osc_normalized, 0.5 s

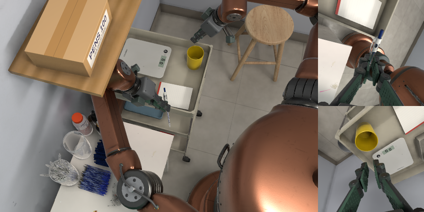R 405 -525 969, 41 -12 -91, 35 94 3, 15. L 449 -210 941, -53 -9 -84, -83 -12 54, 7. Camera 314 209 1976, 14 -37 -92, -96 -28 -3

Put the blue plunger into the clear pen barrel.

[-0.003, -0.008, -0.003, -0.010, 0.004, 0.005, 0.78, -0.017, -0.105, -0.048, -0.001, -0.250, -0.507, 1.00]
